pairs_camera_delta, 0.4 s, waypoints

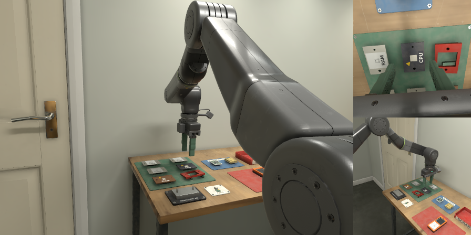R 46 133 903, -3 99 17, 38 17 -91, 59. Camera 1177, 3 -99 -17

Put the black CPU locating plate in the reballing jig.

position x=-7 y=+58 z=+5 rotation rx=-0.1 ry=+0.5 rz=+0.1
